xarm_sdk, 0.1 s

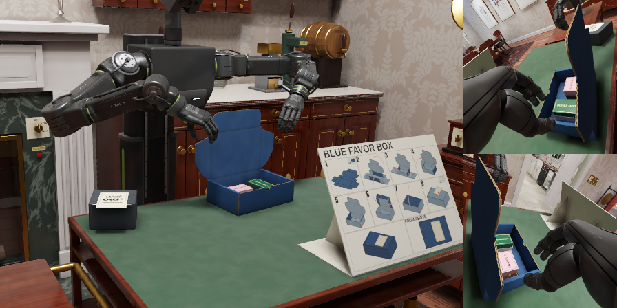R 461 -154 217, -8 36 -93, 73 66 19, 30, tips 12 18 105, 17 60 105, 3 60 105, -11 61 102, -23 63 92. L 457 161 217, -10 -30 -95, -61 77 -18, 28, tips 13 -20 104, 17 -60 105, 3 -60 105, -11 -61 102, -23 -63 92. Base. Camera 1627 -1029 556, -74 62 -26, 63 77 4
right.set_servo_cartesian([460.6, -153.6, 216.7, 168.5, -18.2, 136.0])
right.set_gripper_position(316)
right.move_thumb(12.4, 17.8, 104.7)
right.move_index(17.5, 60.4, 105.4)
right.move_middle(3.2, 60.3, 105.5)
right.move_ring(-10.8, 61.0, 102.3)
right.move_little(-22.8, 63.3, 92.1)
left.set_servo_cartesian([456.5, 160.7, 217.1, -169.4, -14.7, -144.7])
left.set_gripper_position(290)
left.move_thumb(13.0, -19.7, 104.4)
left.move_index(17.3, -59.6, 105.1)
left.move_middle(3.2, -60.0, 104.9)
left.move_ring(-10.5, -61.4, 102.0)
left.move_little(-23.1, -63.0, 91.7)
base.move(0.0, 0.0, 0.0)

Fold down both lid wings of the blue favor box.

right.set_servo_cartesian([418.9, -152.7, 215.7, 167.9, -21.4, 133.2])
right.set_gripper_position(315)
right.move_thumb(12.2, 17.8, 104.7)
right.move_ring(-10.8, 60.9, 102.3)
right.move_little(-22.8, 63.1, 92.1)
left.set_servo_cartesian([419.0, 157.2, 218.3, -167.6, -20.8, -133.2])
left.set_gripper_position(313)
left.move_thumb(13.0, -17.9, 104.7)
left.move_index(17.3, -60.0, 105.0)
left.move_middle(3.2, -60.3, 105.0)
left.move_ring(-10.6, -61.3, 102.0)
left.move_little(-23.1, -63.2, 91.7)
base.move(0.0, -0.1, 0.0)
